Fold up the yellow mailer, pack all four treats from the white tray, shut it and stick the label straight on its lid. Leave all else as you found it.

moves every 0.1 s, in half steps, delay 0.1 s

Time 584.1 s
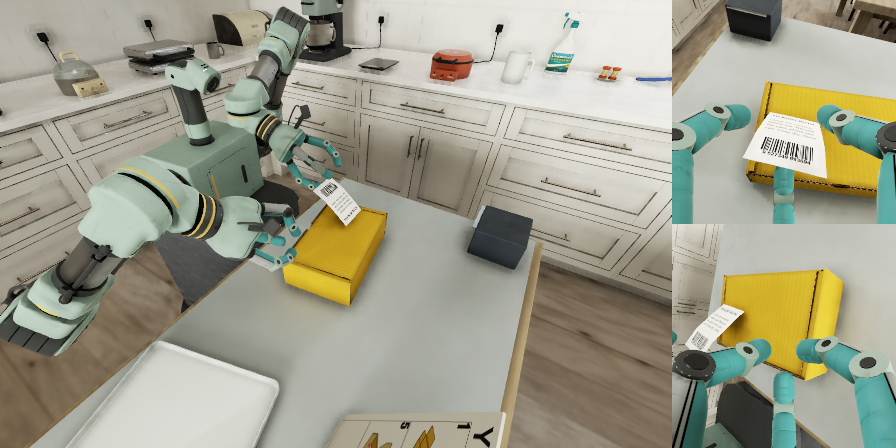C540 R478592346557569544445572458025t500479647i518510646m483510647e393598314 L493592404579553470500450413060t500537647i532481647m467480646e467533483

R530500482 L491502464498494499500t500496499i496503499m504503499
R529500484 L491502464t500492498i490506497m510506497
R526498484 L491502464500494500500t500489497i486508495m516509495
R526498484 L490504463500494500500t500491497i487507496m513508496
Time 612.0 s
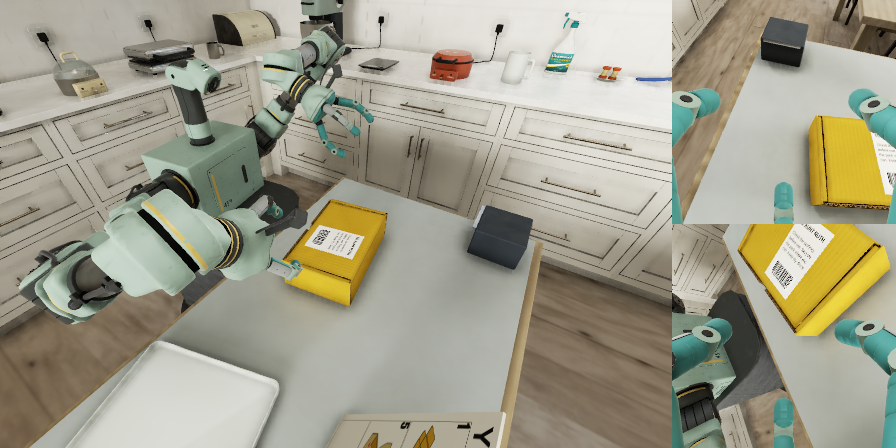C540 R469588340517569570484572433097t500443647i548528647m451528647e405585320 L510578428577553465495450414109t500563647i554469647m446468647e490547514

R428480456
R453486473
R475492487
hold
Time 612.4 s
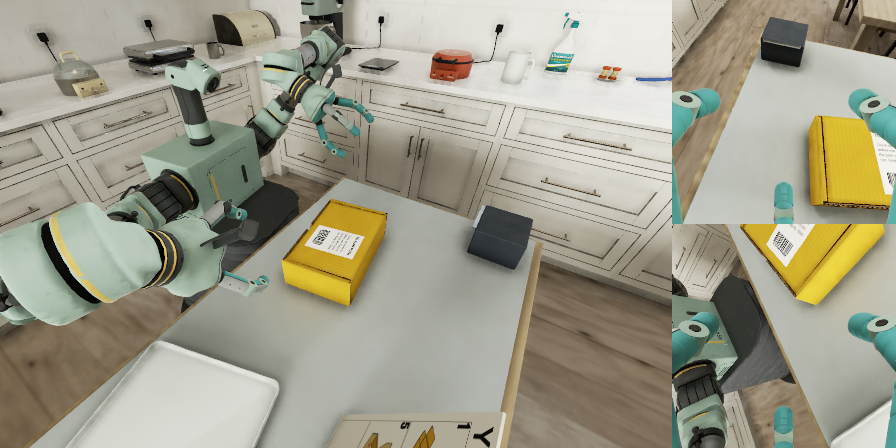C540 R458585332518569570484572433109t500437647i554531647m446531646e396582319 L510578428577553465495450414109t500563647i554469647m446468647e490547514

hold
hold
hold
hold
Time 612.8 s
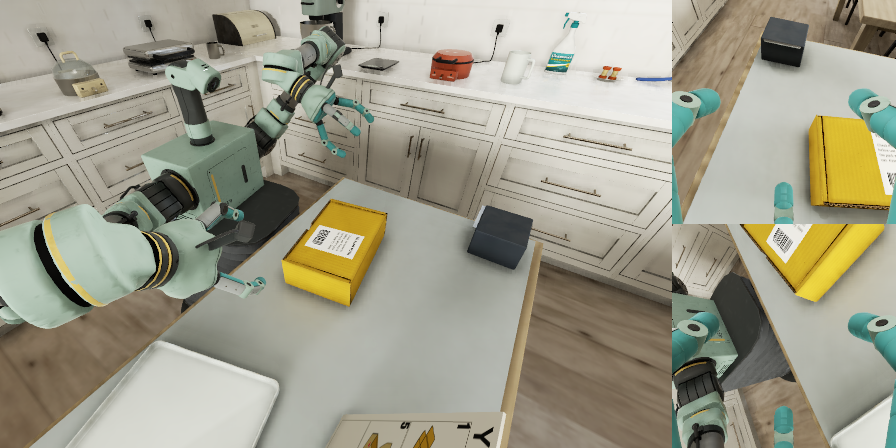C540 R457585332517569570484572433109t500437647i554531647m446531646e395581319 L510578428577553465495450414109t500563647i554469647m446468647e490547514

hold
hold
hold
hold
